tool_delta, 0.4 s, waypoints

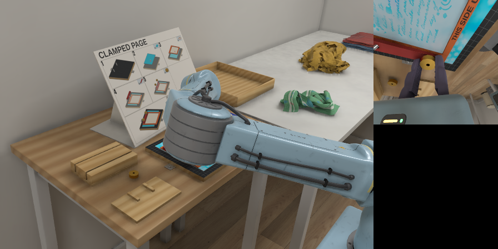R 51 541 862, 0 100 1, 99 1 -17, 25. Camera 1383, 2 46 89, 100 -5 0

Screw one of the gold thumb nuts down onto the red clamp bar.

R500500502500500499511
